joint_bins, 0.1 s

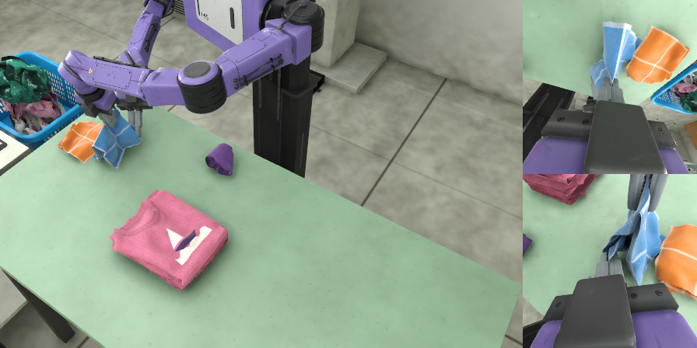R joints 168 136 -30 128 -132 -44 2, 404 -78 841, 51 63 -58, 77 -63 0, 5. L joints 87 4 82 74 -50 -96 124, 463 -82 924, -19 -9 -98, 45 -89 0, 4. Torso joints 784. Base. Camera 802 919 1835, -43 -48 -76, -74 67 0

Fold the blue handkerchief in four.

128 129 128 128 127 128 128 10 128 128 128 128 128 128 128 16 128 128 128 128
